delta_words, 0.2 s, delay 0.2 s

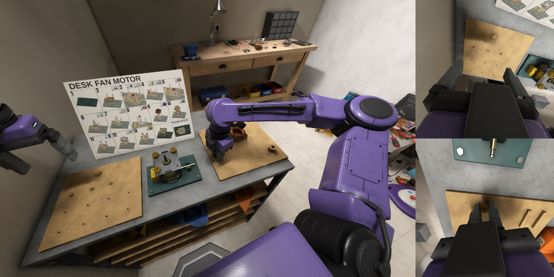R 38 443 333, 0 100 0, -60 0 80, 20. L -415 300 209, 0 100 0, 92 0 39, 94. Base. Head -23 46. Camera 478, 0 72 70, 100 0 0

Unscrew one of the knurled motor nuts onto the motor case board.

R down 2 tipaway 0 open 15 L right 0 B500500500
